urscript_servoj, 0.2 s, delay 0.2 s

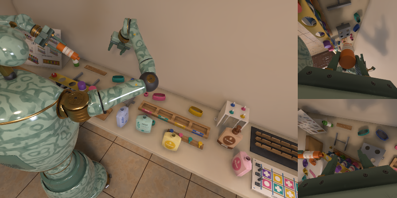R joints 99 57 -63 95 -106 109 -5, 509 -246 352, 21 49 -84, 29 -86 -43, 62. L joints 137 44 -123 109 -31 45 69, 452 57 348, 4 -81 -58, 77 -34 54, 43. Torso joints 344. Base. Camera -315 -554 902, 67 7 -74, 18 -98 8
servoj([1.7362, 0.9887, -1.1029, 1.6603, -1.8517, 1.8947, -0.0878]) # right
rq_move(112) # right
servoj([2.3977, 0.7719, -2.1470, 1.9018, -0.5380, 0.7925, 1.1964]) # left
rq_move(155) # left
set_torso([0.344])
set_base([0.000, 0.000, 0.0000])

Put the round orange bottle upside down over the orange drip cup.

servoj([1.9190, 1.0447, -1.3225, 1.7390, -2.1539, 2.0763, -0.2668]) # right
servoj([2.6294, 0.5951, -2.2443, 1.9332, -0.7693, 0.9772, 1.7166]) # left
rq_move(164) # left
set_torso([0.342])
set_base([0.000, 0.000, -0.0001])
